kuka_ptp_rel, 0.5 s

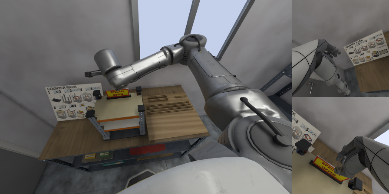R joints 86 44 -79 125 52 -95 110, 605 -35 1226, 4 0 -100, 98 -18 4, 17, tips 16 34 135, 25 67 136, 6 68 135, -12 68 132. L joints 44 96 -8 121 90 -87 42, 536 443 1433, 0 0 -100, -100 0 0, 104, tips 9 10 133, 25 -112 135, 7 -113 135, -11 -113 131. Torso joints 901. Base. Head -23 47. Camera 129 -28 1599, 63 -27 -73, -39 -92 0

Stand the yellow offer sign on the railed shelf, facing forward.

R: PTP_REL {A1 4.34, A2 0.44, A3 2.93, A4 -0.63, A5 6.61, A6 -3.31, A7 1.33}
R: GRIP(27.7)
R: SET_thumb({thumb_x -1.3, thumb_y -6.3, thumb_z -0.1})
R: SET_index({index_x 0.0, index_y 6.0, index_z 0.0})
R: SET_middle({middle_x 0.0, middle_y 6.6, middle_z 0.8})
R: SET_ring({ring_x 0.0, ring_y 7.0, ring_z 0.0})
L: PTP_REL {A1 -0.38, A2 0.19, A3 0.22, A4 0.10, A5 0.07, A6 0.24, A7 0.00}
